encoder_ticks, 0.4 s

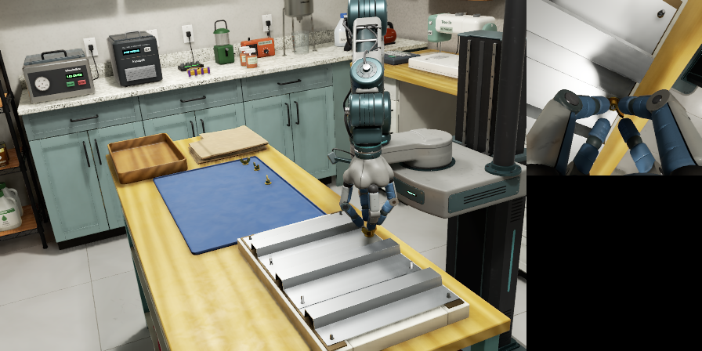R joints 12 -70 5 127 0 48 -104, 380 213 81, 0 0 -100, -95 32 0, 23, tips 0 -21 158, 20 0 157, 0 21 158, -20 0 157. Torso joints 581. Base. Camera 953 1156 650, -30 -88 -37, -93 36 -9
2188,1254,2109,3496,2048,2589,870,23,0,-21,158,20,0,157,0,21,158,-20,0,157,581,0,0,2048

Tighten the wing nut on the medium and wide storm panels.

2216,1221,2132,3484,2049,2578,325,22,0,-20,158,20,0,158,0,21,158,-20,0,157,581,0,0,2048
